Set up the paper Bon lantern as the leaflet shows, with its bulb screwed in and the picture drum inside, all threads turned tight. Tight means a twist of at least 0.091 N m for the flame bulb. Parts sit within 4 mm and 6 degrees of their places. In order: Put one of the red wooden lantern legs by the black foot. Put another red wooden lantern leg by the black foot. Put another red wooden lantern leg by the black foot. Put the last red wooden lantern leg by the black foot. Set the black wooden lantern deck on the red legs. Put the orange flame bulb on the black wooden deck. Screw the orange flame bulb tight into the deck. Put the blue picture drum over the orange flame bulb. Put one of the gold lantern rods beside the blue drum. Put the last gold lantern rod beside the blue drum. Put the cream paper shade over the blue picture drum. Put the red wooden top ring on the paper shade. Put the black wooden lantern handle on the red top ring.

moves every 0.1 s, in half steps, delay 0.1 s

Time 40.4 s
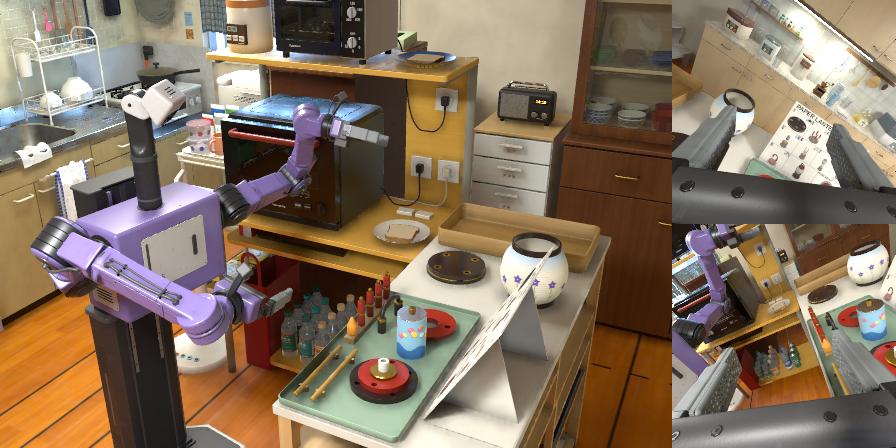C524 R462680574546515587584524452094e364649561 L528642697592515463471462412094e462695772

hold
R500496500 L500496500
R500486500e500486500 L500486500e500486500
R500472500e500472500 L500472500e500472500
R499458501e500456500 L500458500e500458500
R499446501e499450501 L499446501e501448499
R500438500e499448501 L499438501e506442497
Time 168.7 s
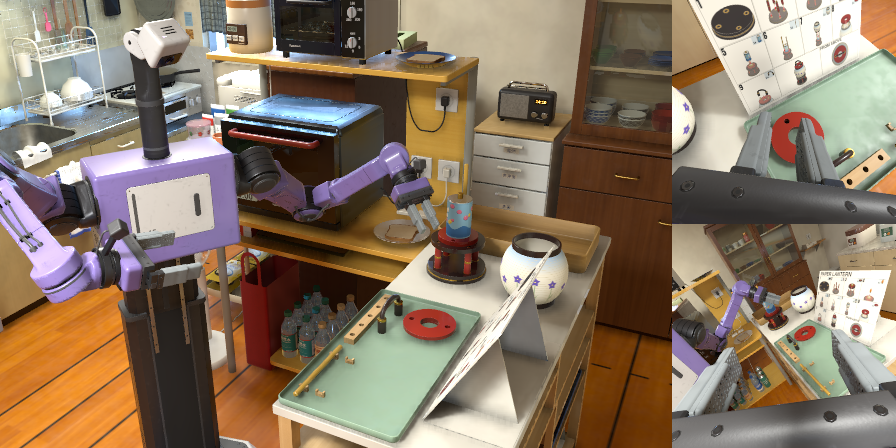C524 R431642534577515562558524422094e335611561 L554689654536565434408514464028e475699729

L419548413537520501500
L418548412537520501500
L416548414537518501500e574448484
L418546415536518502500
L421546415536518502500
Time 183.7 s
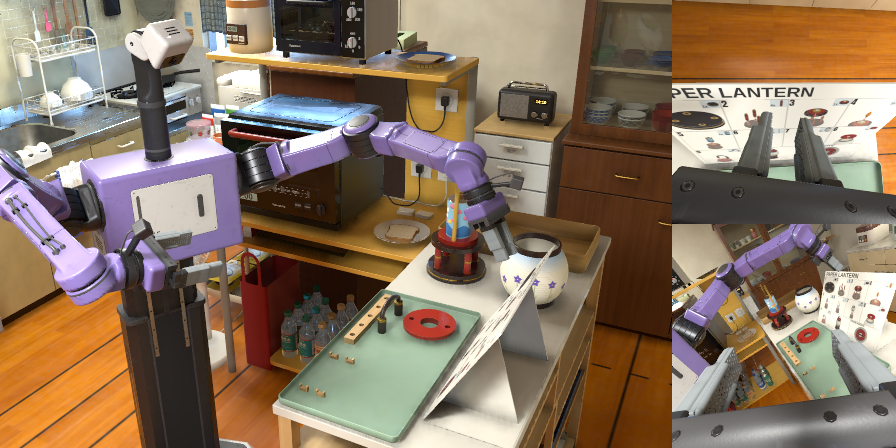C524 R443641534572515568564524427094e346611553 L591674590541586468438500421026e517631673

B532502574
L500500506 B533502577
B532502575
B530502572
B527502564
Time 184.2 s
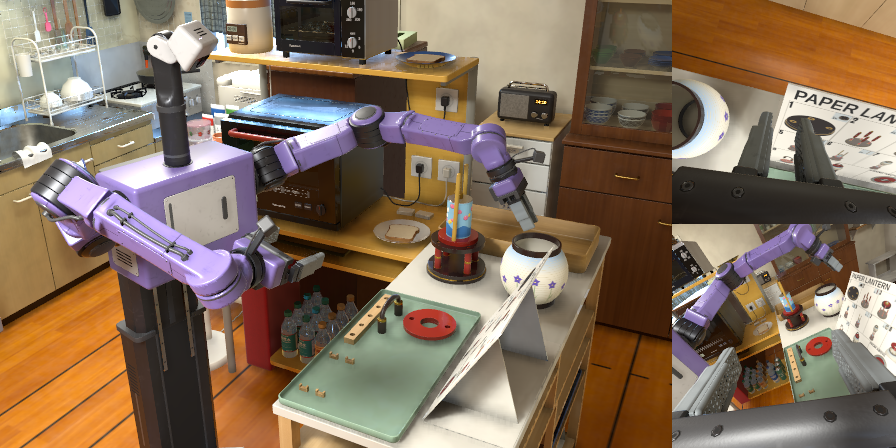C524 R485642541551515584581524446094e386611534 L613674634548586480461500408026e519631695

B522502552
L499498499 B516501538
B510501522
R491498498 L494494495
R491498495 L495494493
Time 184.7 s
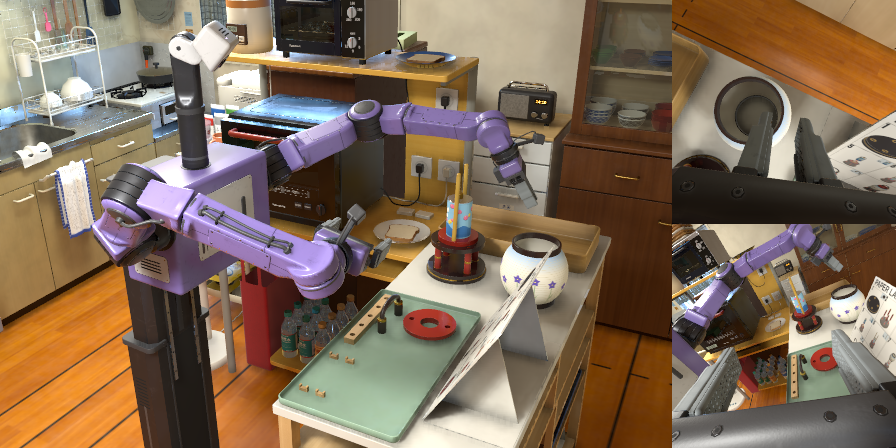C524 R511642552536516592589524461094e414611527 L621675665550586488477500403026e518631709

hold
L499498499
hold
hold
hold
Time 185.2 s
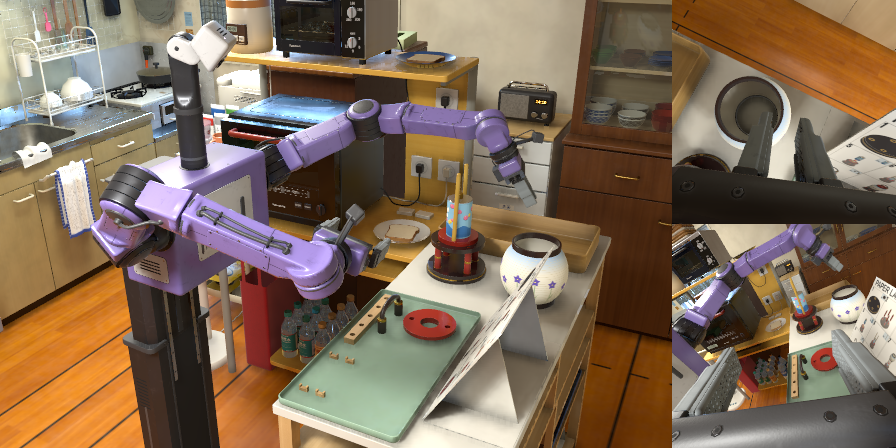C524 R510642551536515592589524461094e414611527 L620674664550586488478500403026e518631708

hold
L497510497500500497500 B500500500
L497526494500502494500
L497550494498502493500
L498566493497502492500
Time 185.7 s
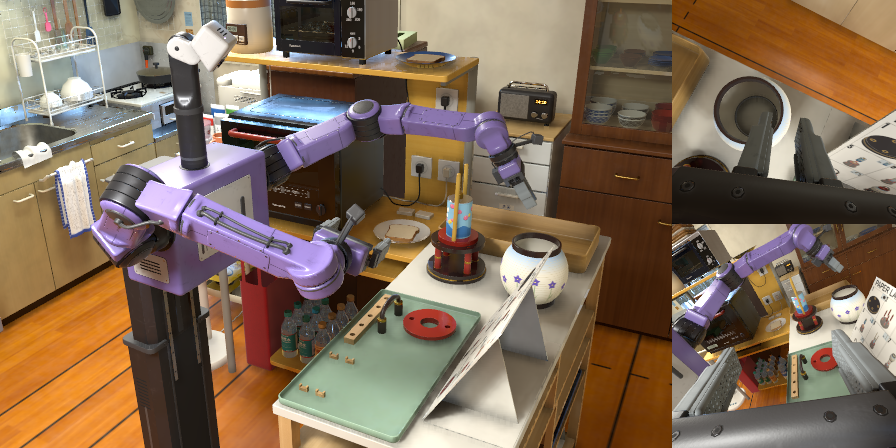C524 R510642551536515592589524461094e414611527 L620675664551585488478500403026e518632709

L497576494
L498580496498500496500
L498572496498500496500
L499562499
L499544499
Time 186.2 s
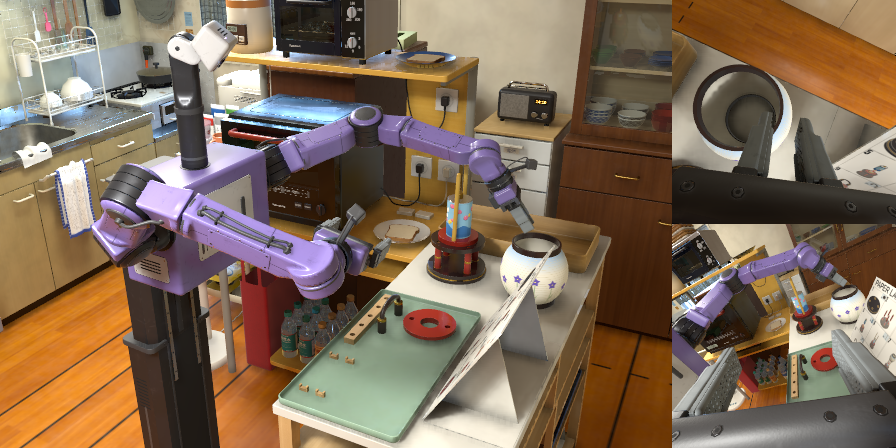C524 R510642551536515592589524461094e414611527 L620693663555582487477500403026e518638713

L499530499
hold
hold
L500500500
hold
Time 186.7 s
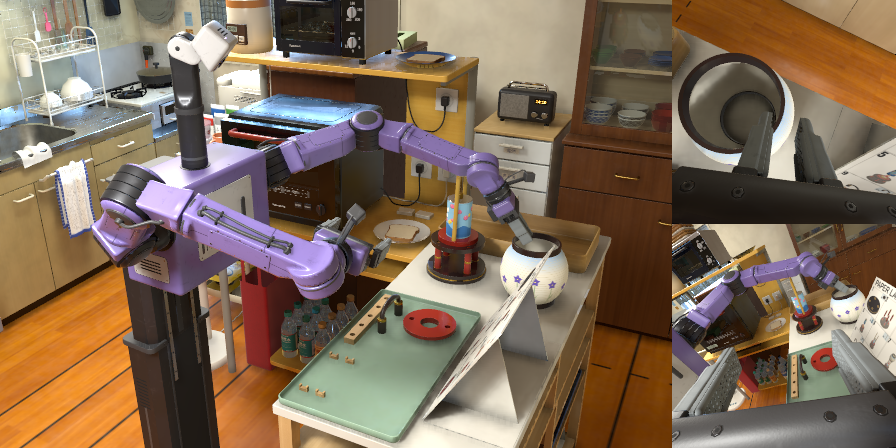C524 R510642551536515592589524461094e414611527 L620699663556582486477500403026e518640713

hold
L508512500
L518526498
L527542494
L532548494
L529544494
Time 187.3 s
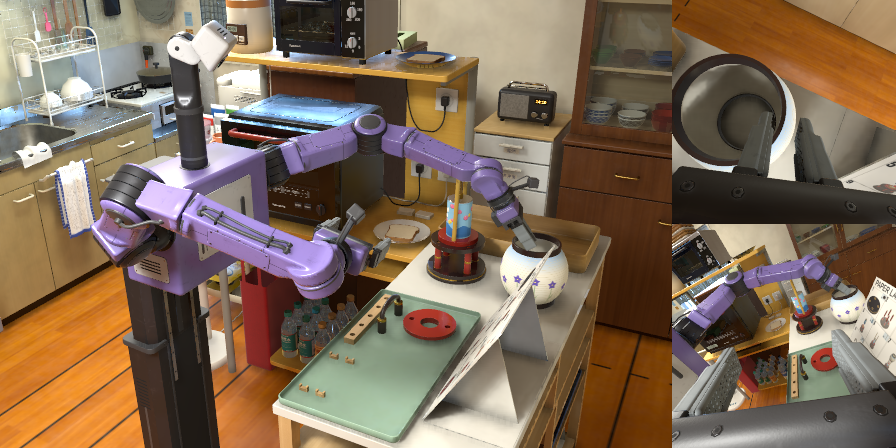C524 R510642551536515592589524461094e414611527 L623703662556582486477500403026e520642710

L522532496
L511516499
hold
hold
hold
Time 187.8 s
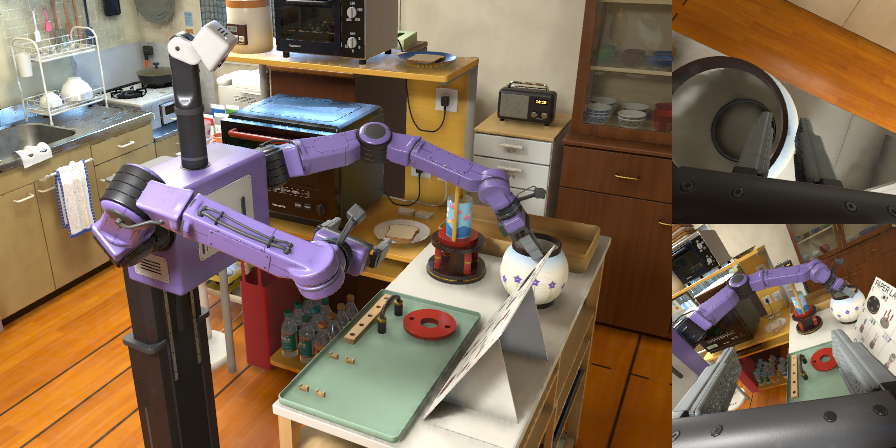C524 R510642551536515592589524461094e414611527 L627710662556582486477500403026e523646704

L500500500500500500474
hold
hold
hold
hold
hold
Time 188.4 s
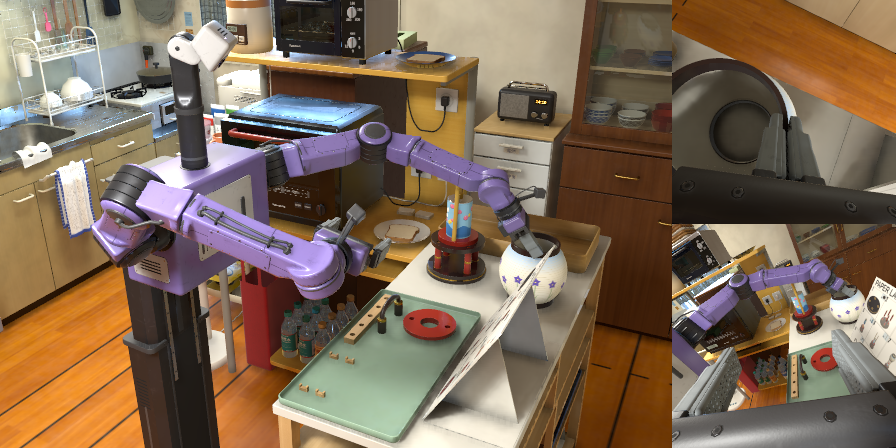C524 R510642551536515592589524461094e414611527 L627710661556582486477500403006e523646704

L500484500
L500466500
L500438500
L499416499
L499394499
L499382501
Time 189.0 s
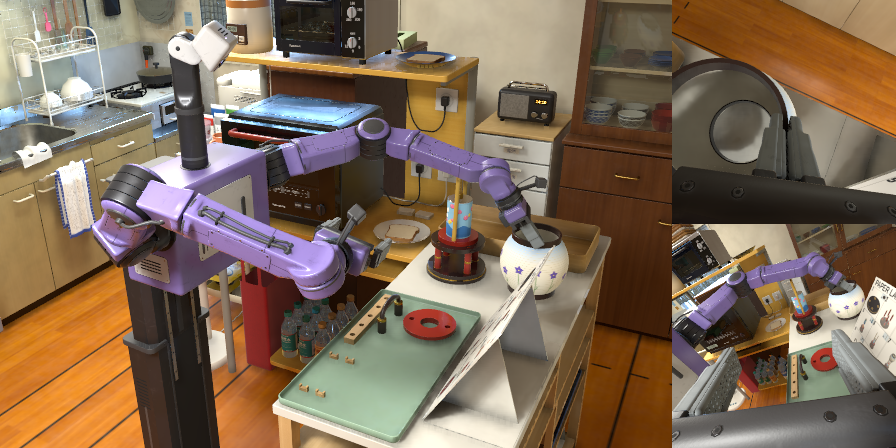C524 R510642551536515592589524461094e414611527 L627703662556582486477500403006e522642705

L497378506501496501500
L493376510501490501500
L490378518500484500500
L484378526501478499500
L479382535501470499500
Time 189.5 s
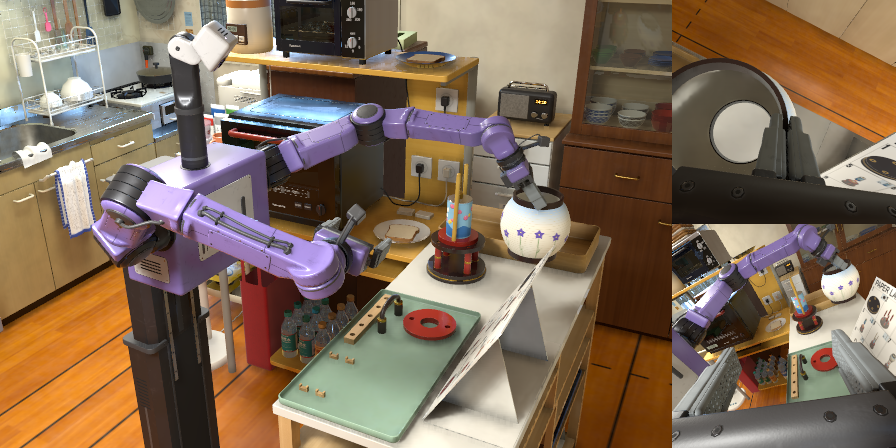C524 R510642551536515592589524461094e414611527 L626673663556582489481500402006e519632704

L472386542500464500500
L471394547500460500500
L468402550500458500500
L470406551500456500500
L469408553500456500500
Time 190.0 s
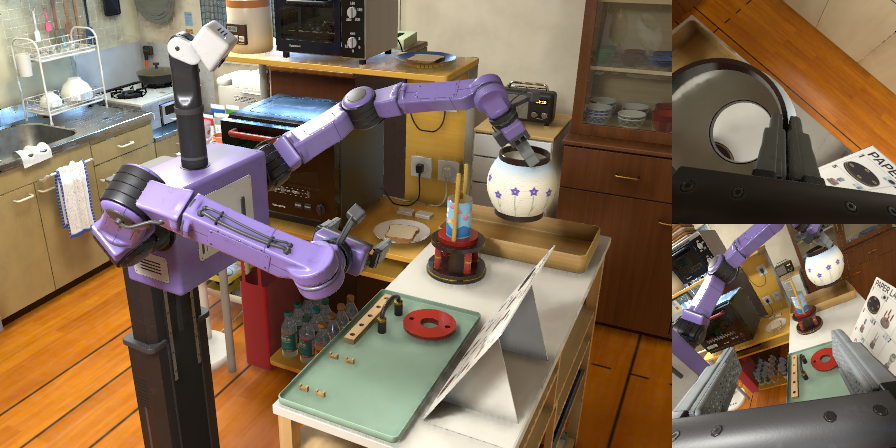C524 R510642551536515592589524461094e414611527 L620648673557582504508499400006e514621704

L467408551503456500500
L467408551503456500500
L466408550503454500500
L464412551500454500500
L458424559500456500500
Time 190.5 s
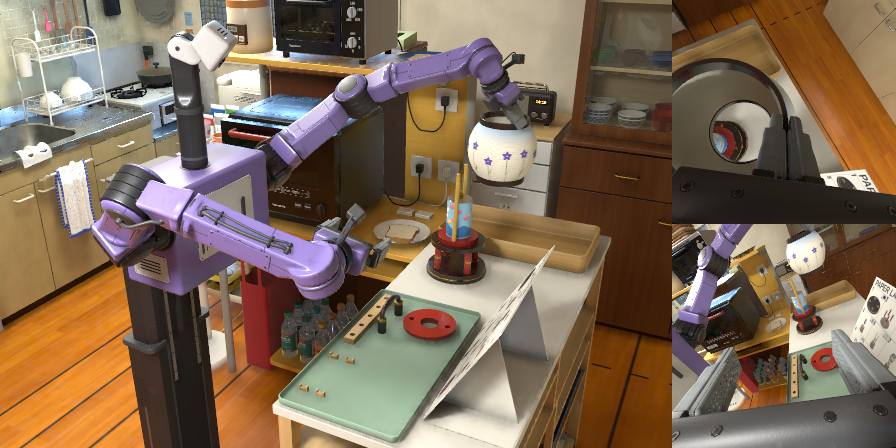C524 R510642551536515592589524461094e414611527 L613627684552582523542499409006e510612698

L451444569500458500500
L444478579501464499500
L442514579501472501500
L450540568501482501500
L461548551
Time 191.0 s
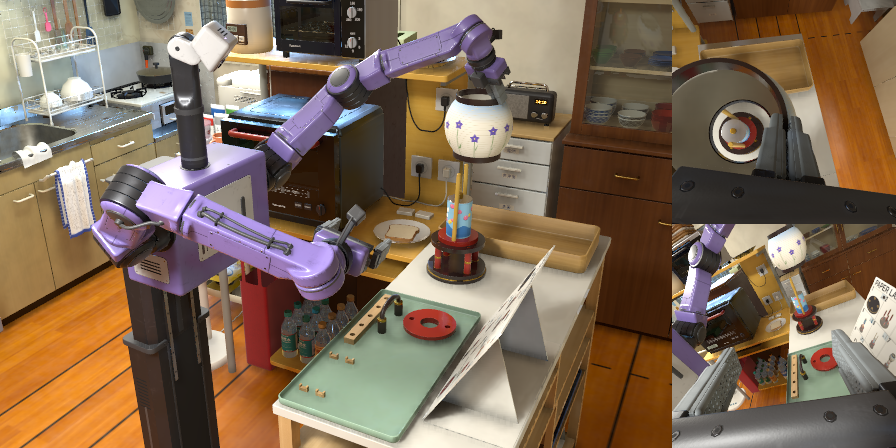C524 R510642551536515592589524461094e414611527 L602617699544582538567499425006e505607702

L476542532
L485532516
L492516506
hold
hold
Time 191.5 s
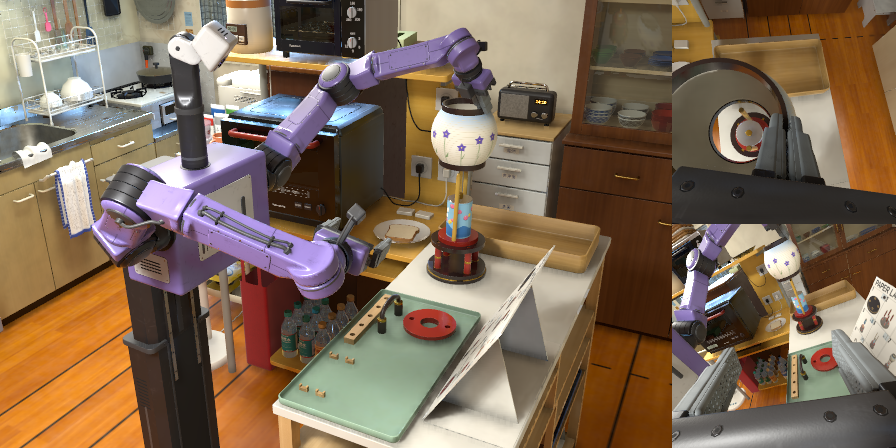C524 R510642551536515592589524461094e414611527 L596626707542582539569499428006e500608716

hold
hold
L503508503499500499500
L506518505497500497500
L505528507
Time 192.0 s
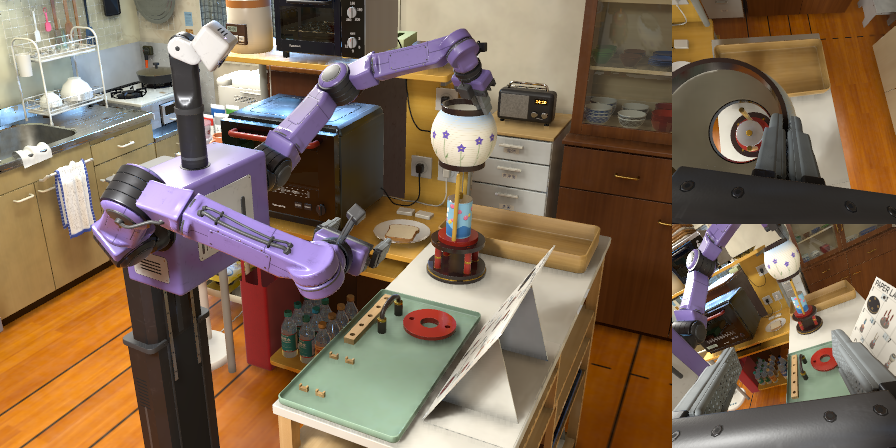C524 R510642551536515592589524461094e414611527 L596626707542582539570499428006e500609716

L503536506
L500542503
L500548500
L499558499
L497572497
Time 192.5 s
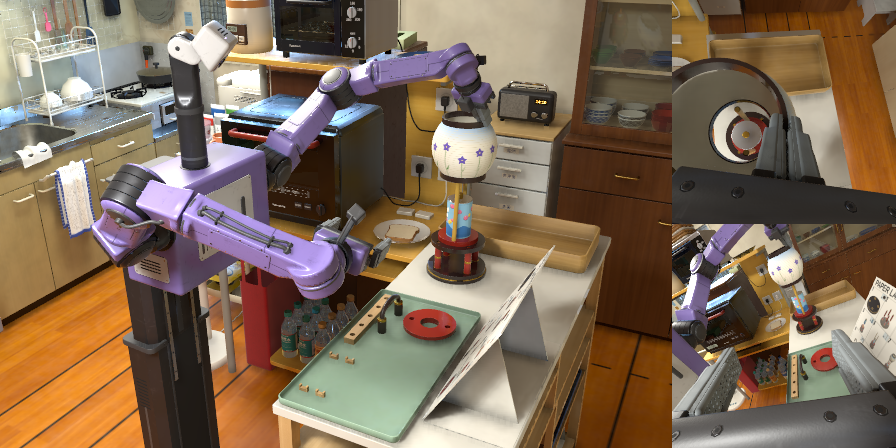C524 R510642551536516592589524461094e414611527 L597634708543582538569497428006e500613721

L497584497
L497590497
L497592497
L497592497
L497590497
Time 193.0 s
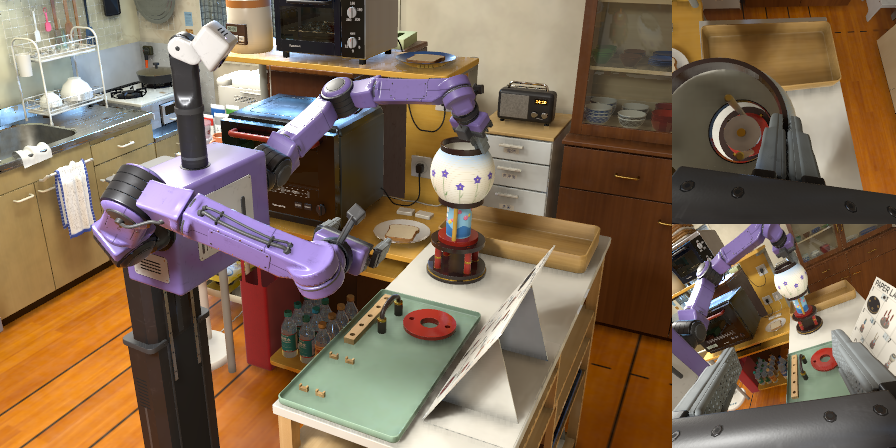C524 R510642551536516592589524461094e414611527 L596655708543582538570497428006e501621727

L497588497
L497580497
L497570497
L499552499
L499536499
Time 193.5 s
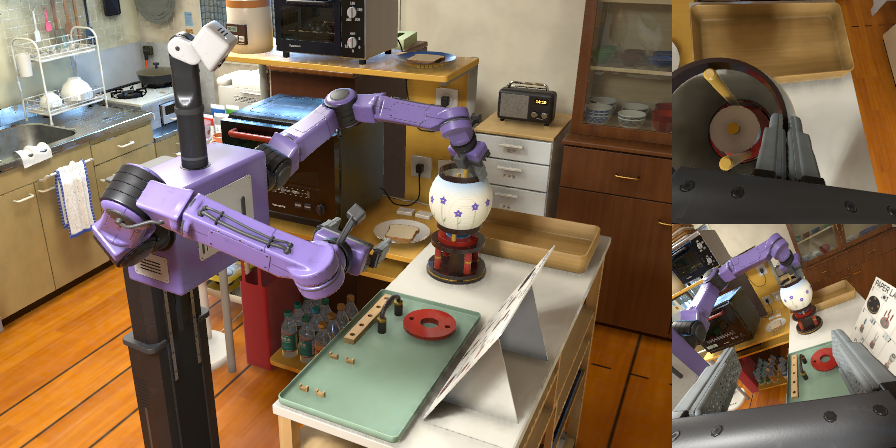C524 R510642551536516592589524461094e414611527 L596674707543582538570497428006e502629732

hold
L499506499
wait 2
L499500499
L499504499
L497508500
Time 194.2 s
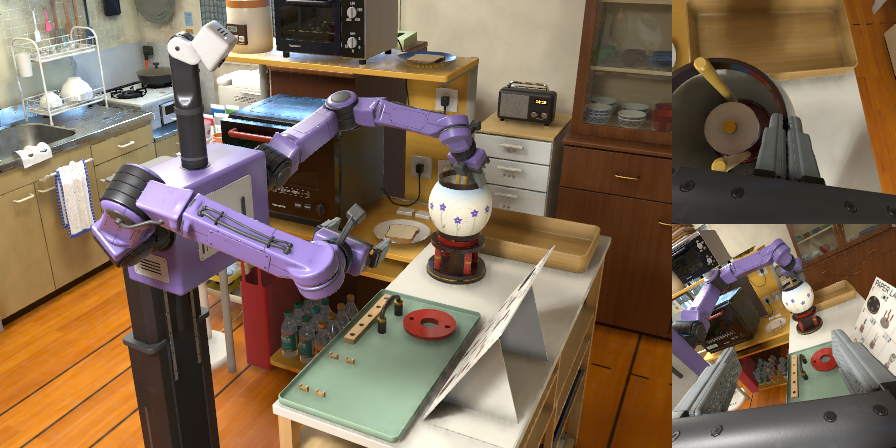C524 R510642551536515592589524461094e414611527 L596678707543582538569497428006e503631732

L499510501
L499512501
L500512500
L499512499
L499512499
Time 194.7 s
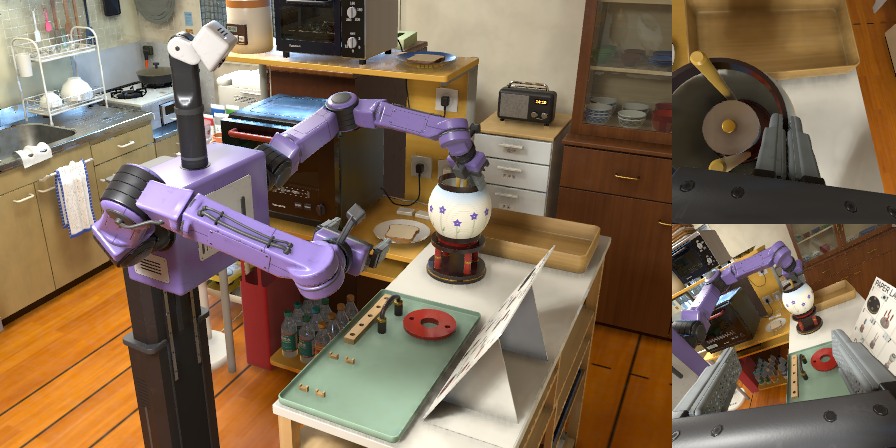C524 R510642551536515592589524461094e414611527 L596680707543582538569497428006e503632733

L499512499
L500510500
L500508500
hold
hold
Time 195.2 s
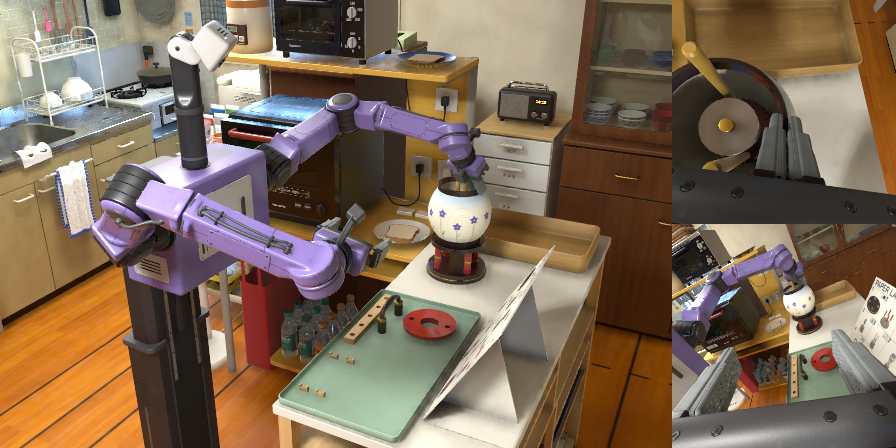C524 R510642551536515592589524461094e414611527 L596683707543582538569497428006e503633733

hold
hold
L500502500500500500518
hold
hold
hold
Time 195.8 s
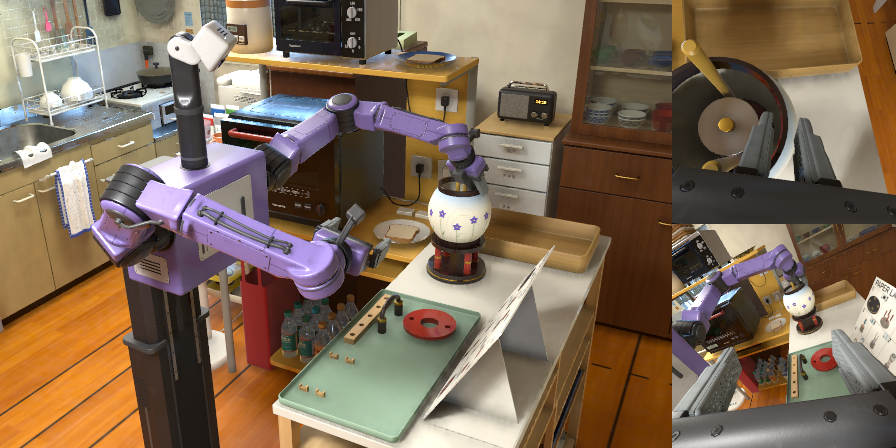C524 R510642551536515592589524461094e414611527 L596683707543582538569497428024e503633733

L500490500
L500476500
L500452500
L499428499
L497404497
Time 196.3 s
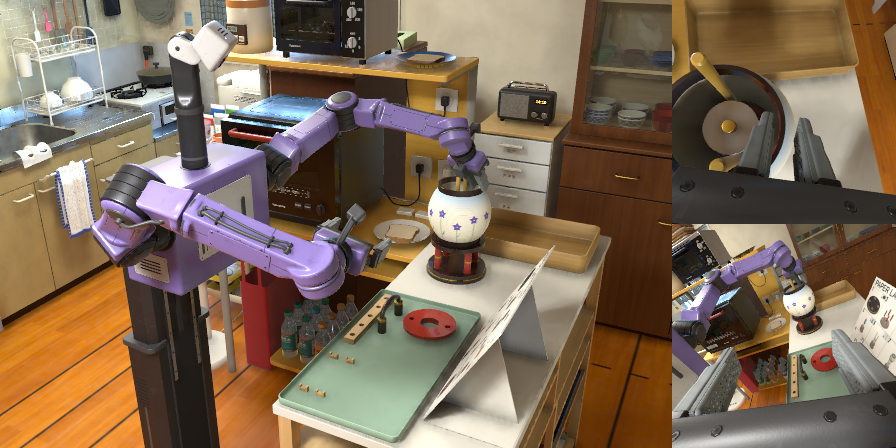C524 R510642551536515592589524461094e414611527 L596678707543582538569497428024e503632732

L496388496500502500500
L486398479500510503540
L471428455500522506540
L457478431500532508540e495506509
L451530420501536511540e505544521
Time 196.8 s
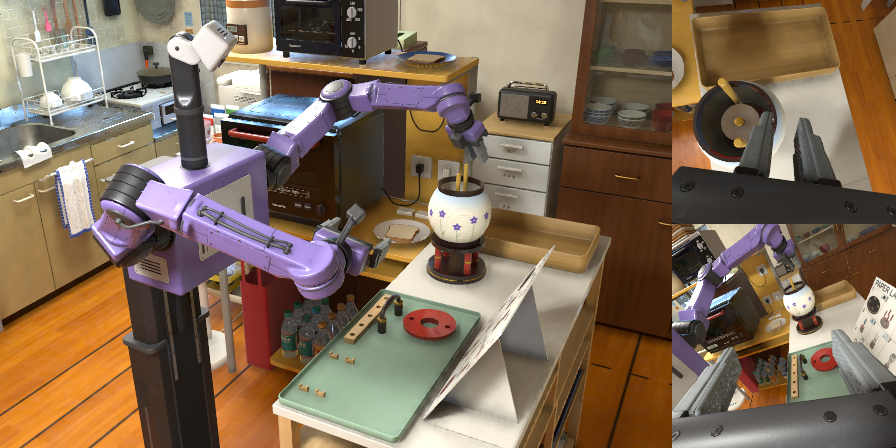C524 R510642551536515592589524461094e414611527 L593657701545583534563499422024e500623730

L451570420501538511540e514570526
L454590423499538510528e517578523
L452594424499536510500e509564519
L452594424498536511500e508546510
L451592423499536510500e507532504
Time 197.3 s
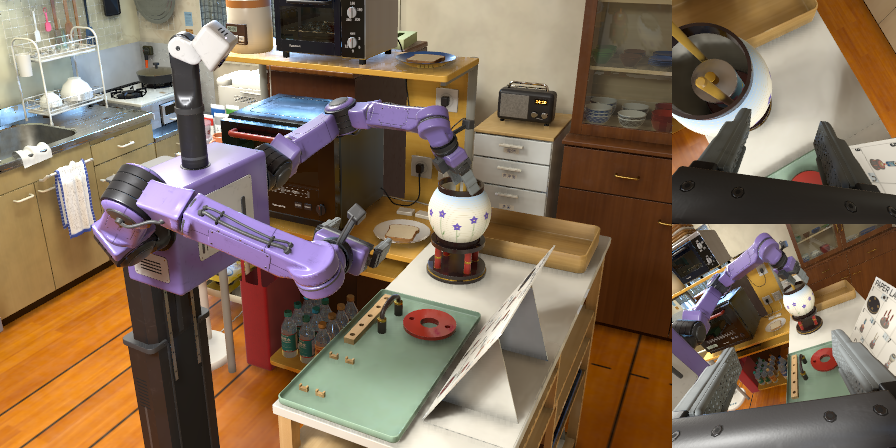C524 R510642551536516592589524461094e414611527 L583671685546586523540503408066e502635735

L449592422499536510500
L449594422499538510500
L451594423498538511500
L449596422498538511500
L448594423498536511500
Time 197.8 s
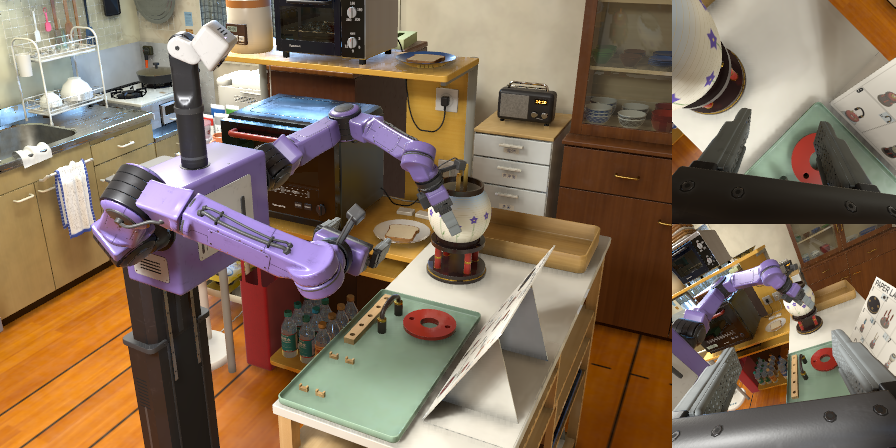C524 R510642551536515592589524461094e414611527 L572691668544589510512505401066e504640734

L448594423498536511500
L448594423498536511500
L448594423496538510500
L448594423496538510500
L448590426496536510500
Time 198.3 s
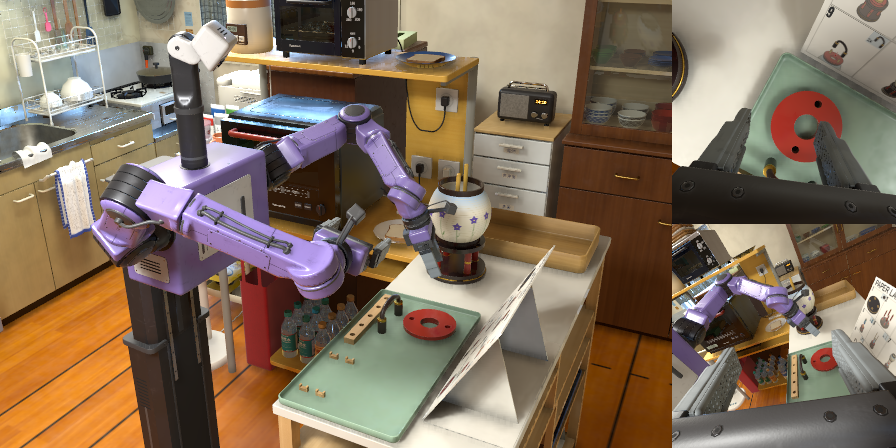C524 R510642551536515592589524461094e414611527 L559715648536593496480504402066e510639726

L450586430499534510500
L454578437498530509500
L463566445499526507500
L471550458497520506500
L480536471499514504500
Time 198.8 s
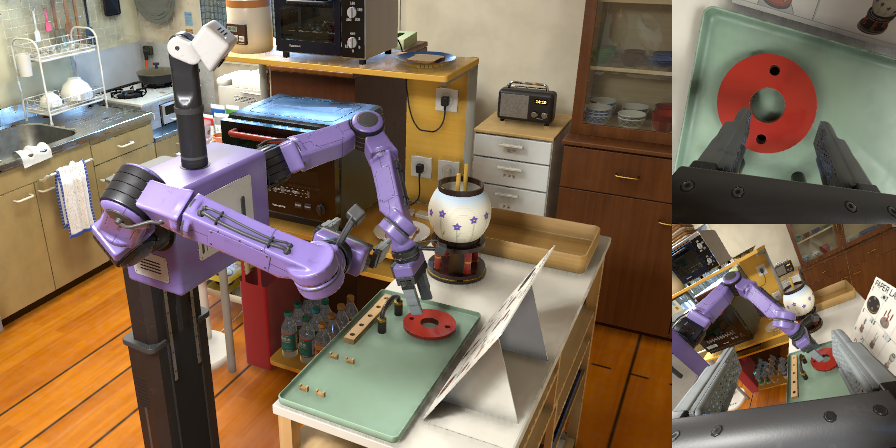C524 R510642551536515592589524461094e414611527 L549732634528595489457502410066e518641714

L488522484497510503500
L493510493
hold
hold
L500500500
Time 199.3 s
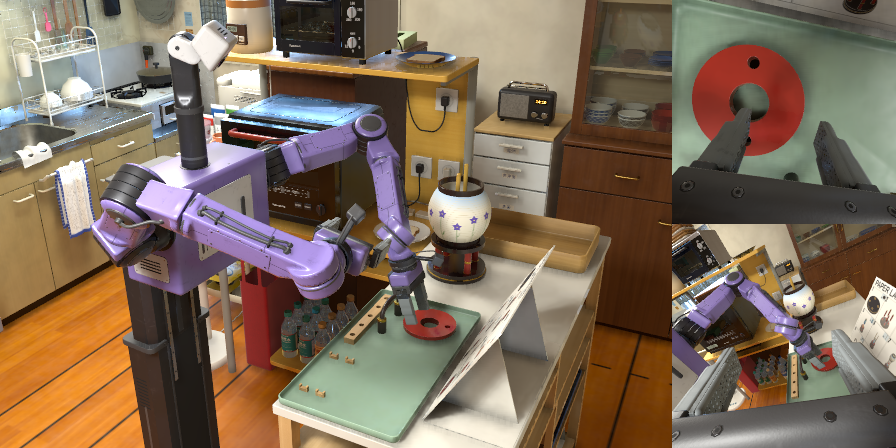C524 R510642551536515592589524461094e414611527 L547736631526596486452500412066e520642710

hold
L503508500
L506522497
L511538494500502500500
L514552491500504500500
L515552492500504500500
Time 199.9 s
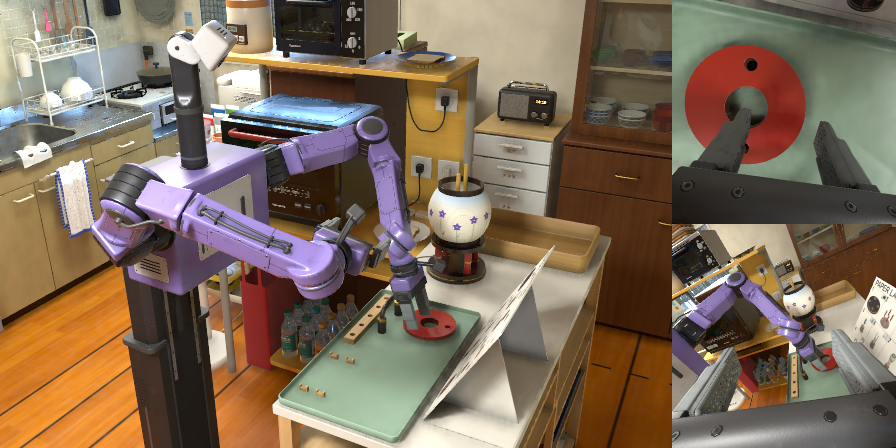C524 R510642551536515592589524461094e414611527 L548741630526596486452500413066e521643708

L511542494500504500500
L507526495
hold
hold
hold
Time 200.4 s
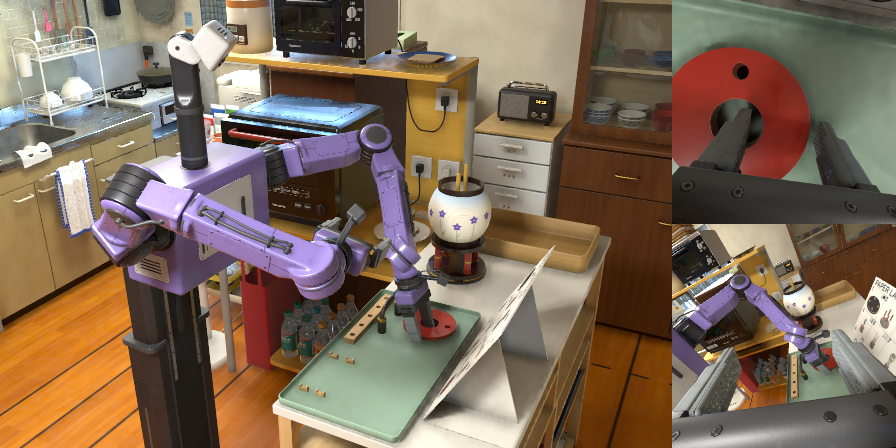C524 R510642551536515592589524461094e414611527 L550748629525596485450500414066e523647704

L501500501500500500460
L501500501500500500460
L500500500500500500460
L500500500500500500490
L500500500500500500490
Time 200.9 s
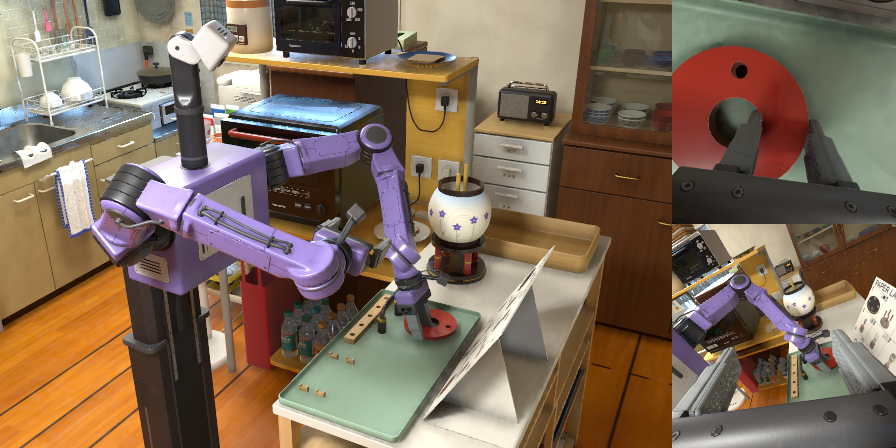C524 R510642551536515592589524461094e414611527 L550748629525596485450500414044e523647704

L500500500500500500490
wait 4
L500484500
L502466504500496500500
L508444515500488500500
L514430529500478500500
L523418543500468500500
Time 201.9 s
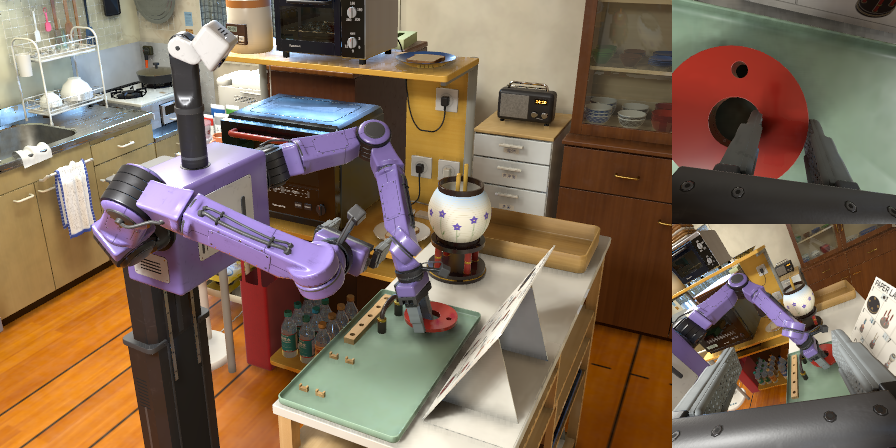C524 R510642551536515592589524461094e414611527 L551741630526596486454500411044e522645707

L529412551501460499500
L531410555503456500500
L531410555501454501500
L530410557501456501500
L531410558500456500500
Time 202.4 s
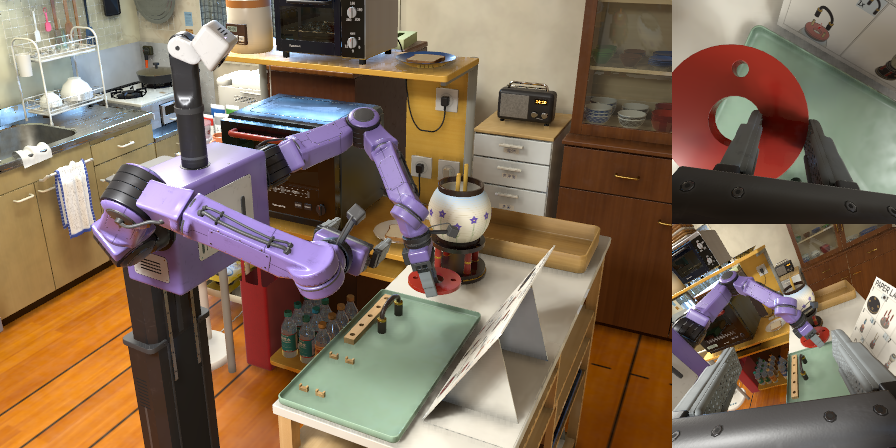C524 R510642551536515592589524461094e414611527 L558722642529596495484500401044e516639717

L531410558501456499500
L530410557501454499500
L530410557503454500500
L530410557501454501500
L530408557501456501500
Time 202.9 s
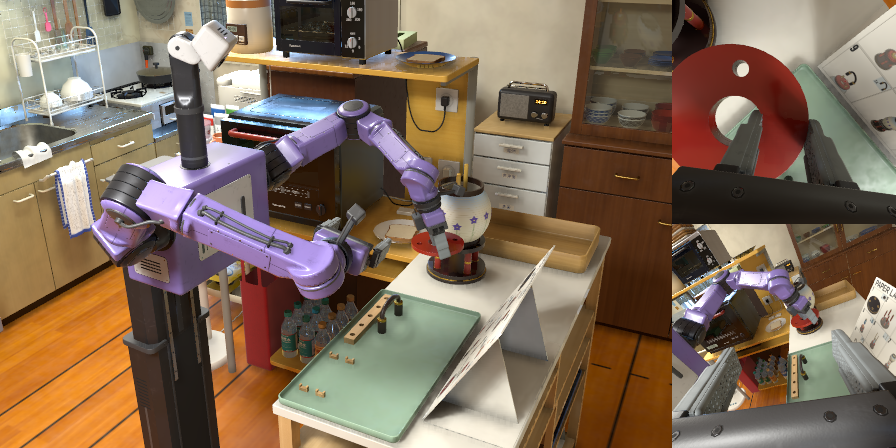C524 R510642551536515592589524461094e414611527 L564701655529596505518499402043e510636725

L530408557501456501500
L530408557503456500500
L530410557503454500500
L530410557501454499500
L530408557501454499500
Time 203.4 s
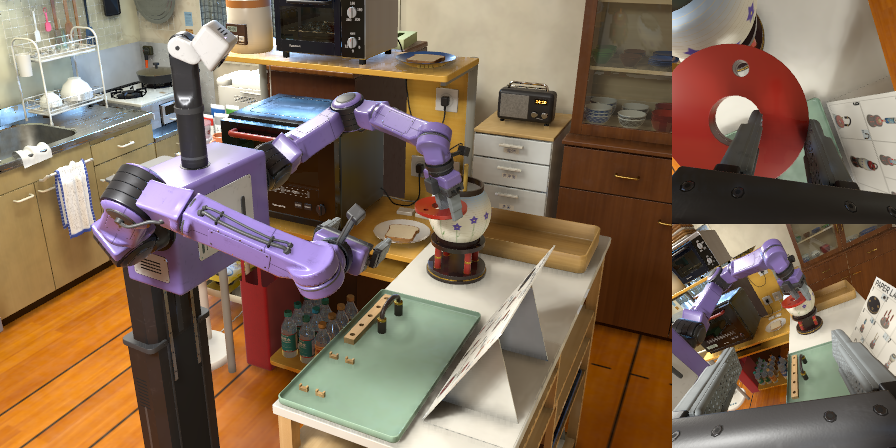C524 R510642551536515592589524461094e414611527 L571681668525596515551500414043e507630727

L530408557501456499500
L528408558501456501500
L529414561501456501500
L529422569503456500500
L528450582503460500500
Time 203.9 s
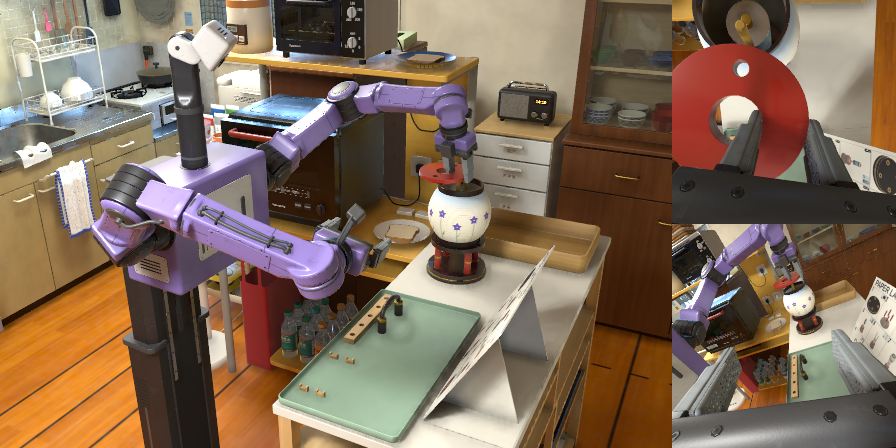C524 R510642551536515592589524461094e414611527 L578661681518596522577500437043e505622724

L526478594501468499500
L520508588500478500500
L514524574500488500500
L508526551
L504520531503498500500
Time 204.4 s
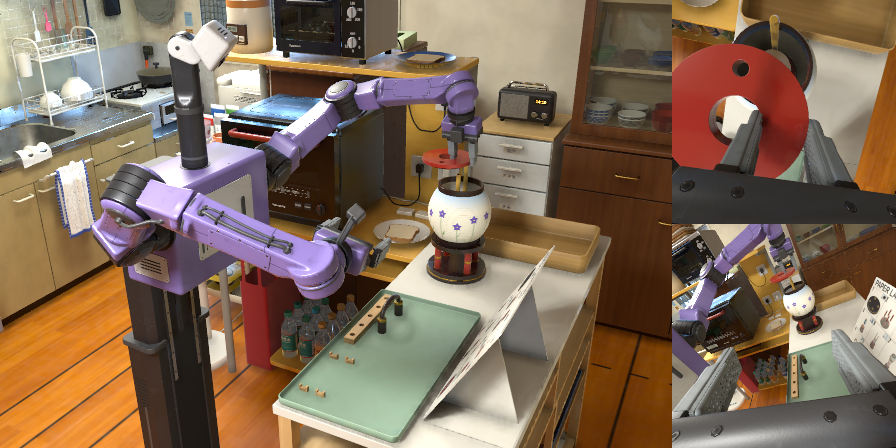C524 R510642551536516592589524461094e414611527 L582659700513596525588500453043e503622726

L501510514
hold
hold
hold
hold
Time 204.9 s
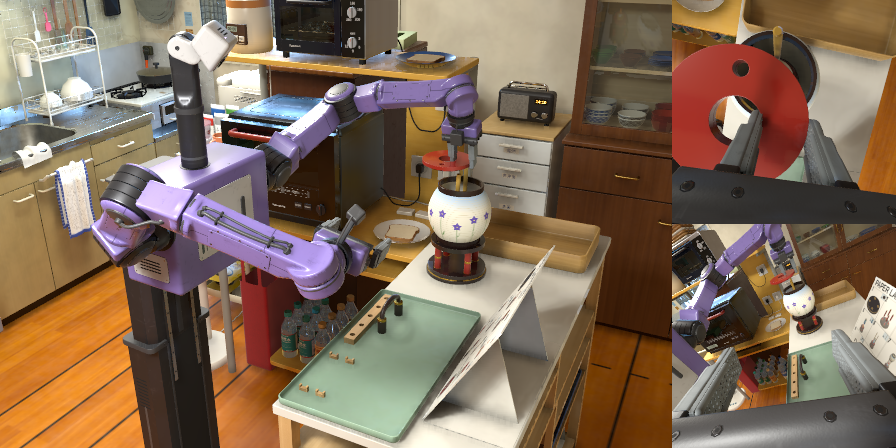C524 R510642551536515592589524461094e414611527 L583661702513596526589500453043e503624728

L510502509
L522502517499498501500
L537506531
L546508539497496500500
L550510543
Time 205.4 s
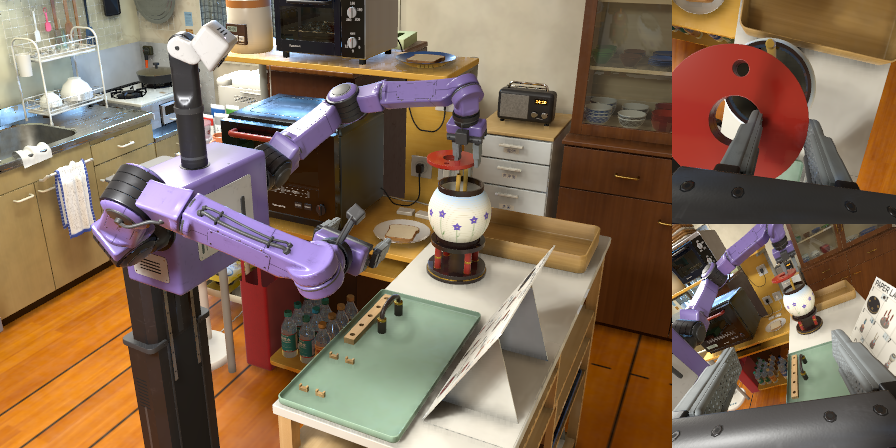C524 R510642551536515592589524461094e414611527 L587662706512596525589501454043e504624726

L547508540
L534510531506498497500
L521510522510498495500
L511512512511498494500
L506510508511500494500
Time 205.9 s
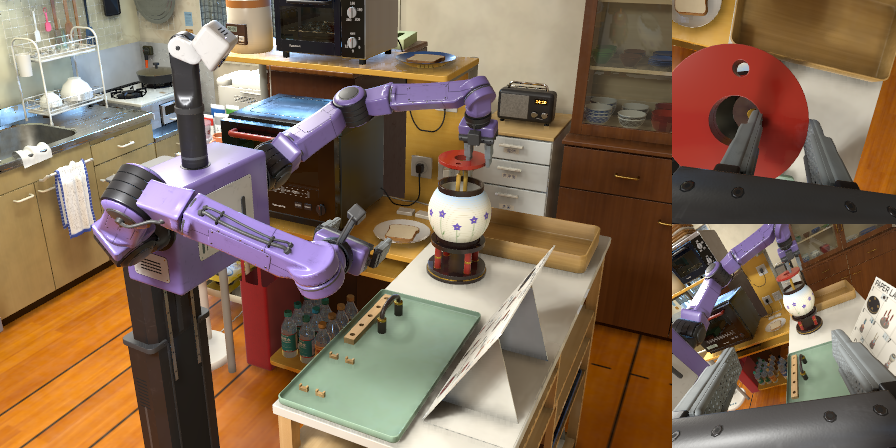C524 R510642551536516592589524461094e414611527 L596665714513595528590500456043e508625722

L502514504508500497500
L500514503
L499514501
L499512499
L497508494
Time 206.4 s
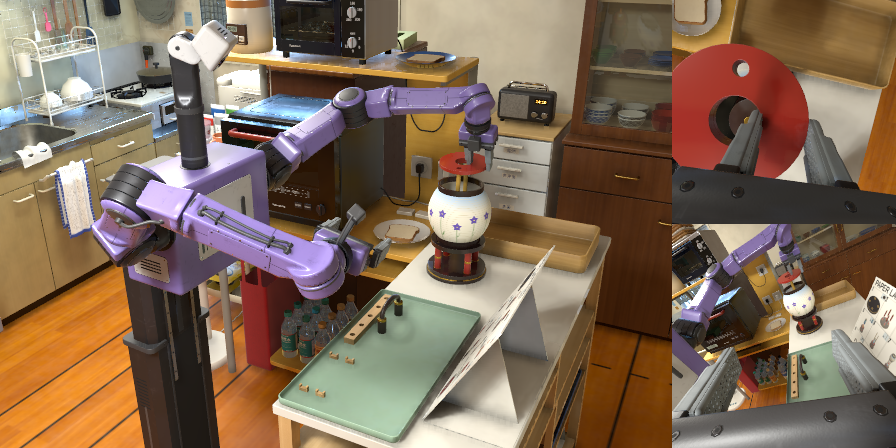C524 R510642551536515592589524461094e414611527 L596668715515593532590501456043e508626722

L495502493
L494498489
L494498489
L494498489
L495500490
